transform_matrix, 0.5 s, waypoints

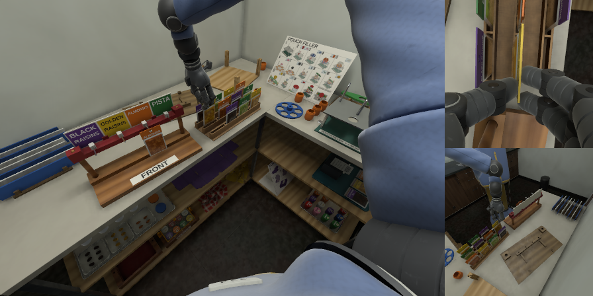R 817 -174 175, 8 -18 -98, -90 -44 1, 0, tips 0 -11 176, 15 9 178, -15 9 177. Base. Camera 133 -30 635, 64 -21 -74, -32 -95 0
matrix: 0.436 -0.896 0.084 0.817 -0.877 -0.444 -0.182 -0.174 0.200 0.006 -0.980 0.175; gripper: 0.000; thumb: 0.000 -0.011 0.176; index: 0.015 0.009 0.178; middle: -0.015 0.009 0.177
base: 0.000 0.000 0.000

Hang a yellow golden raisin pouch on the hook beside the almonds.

matrix: 0.415 -0.907 0.077 0.762 -0.887 -0.422 -0.189 -0.115 0.204 0.010 -0.979 0.212; thumb: 0.000 -0.004 0.173; index: 0.015 0.003 0.176; middle: -0.015 0.004 0.175
